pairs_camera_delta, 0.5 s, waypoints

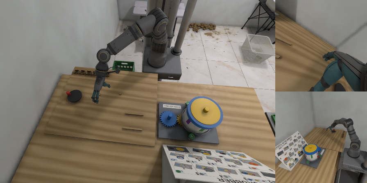R -192 16 763, 7 59 80, -49 72 -49, 81, tips 13 -19 99, 18 97 100, 3 97 101. Base. Camera 1621, 0 -53 -85

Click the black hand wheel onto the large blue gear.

position x=-145 y=-11 z=+47 rotation rx=-0.9 ry=+8.3 rz=+12.8 thumb thumb_x=+0 thumb_y=+0 thumb_z=+0 index index_x=+0 index_y=+0 index_z=+0 middle middle_x=+0 middle_y=+0 middle_z=+0
